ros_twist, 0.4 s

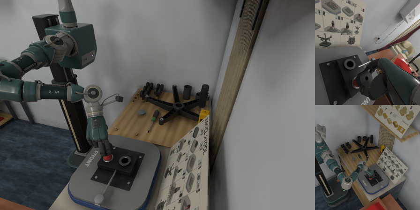R 423 -424 877, 1 0 -100, 53 -85 1, 44, tips 16 17 124, 26 77 125, 5 76 125, -10 43 56, -22 42 51. Base. Camera 742 -842 1429, -20 80 -57, 97 26 2

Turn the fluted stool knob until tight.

twist: {linear: {x: 0.003, y: 0.001, z: -0.001}, angular: {x: 0.00, y: 0.01, z: -0.06}}
gripper: {position: 0.029}
thumb: {thumb_x: 0.000, thumb_y: 0.000, thumb_z: 0.000}
index: {index_x: 0.000, index_y: 0.000, index_z: 0.000}
middle: {middle_x: -0.002, middle_y: 0.002, middle_z: 0.000}
ring: {ring_x: 0.000, ring_y: 0.000, ring_z: 0.000}
little: {little_x: 0.000, little_y: 0.000, little_z: 0.000}
cmd_vel: {linear: {x: -0.001, y: 0.000}, angular: {z: 0.002}}
